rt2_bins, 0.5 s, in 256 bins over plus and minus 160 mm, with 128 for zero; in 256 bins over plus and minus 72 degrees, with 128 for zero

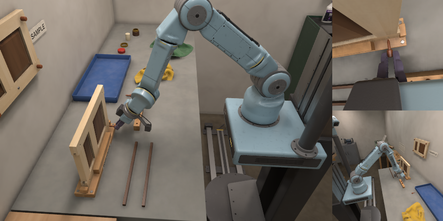R 627 101 49, 59 0 -81, 1 -100 0, 11. Base. Camera 408 843 745, 3 -77 -63, -100 -6 2

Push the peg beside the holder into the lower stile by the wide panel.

0 141 129 129 128 128 128 255 128 128 128
